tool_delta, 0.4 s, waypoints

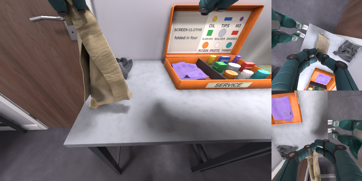R 98 -9 158, -2 100 1, -1 1 -100, 0, tips 0 -8 144, 12 2 141, -12 3 142. L -84 -8 161, 0 100 0, -36 0 93, 0, tips 0 7 144, 12 -7 144, -12 -5 142. Base. Head 0 42. Camera 229, 0 67 74, 100 0 0

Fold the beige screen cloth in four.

R496497540500472500555t500471502i500533505m500532505 L500500500t500494498i500505498m500507497 B500500500 E499500
